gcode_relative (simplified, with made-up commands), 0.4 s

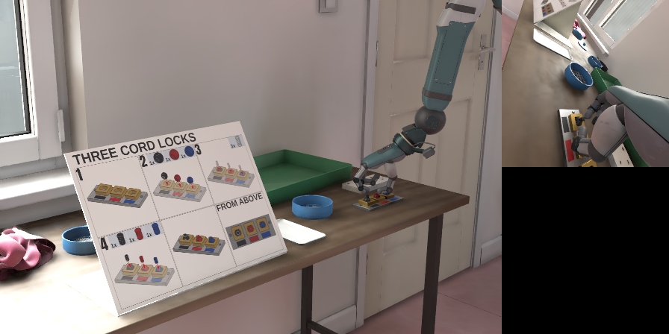R 551 60 32, 11 -2 -99, 99 14 10, 8, tips 18 30 106, 18 64 108, 6 43 74. Base. Camera 551 1752 563, 18 -95 -27, -98 -18 0

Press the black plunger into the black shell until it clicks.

G91 G1 X-1.8 Y0.4 Z-6.2 A0.0 B0.0 C0.0 S8.5
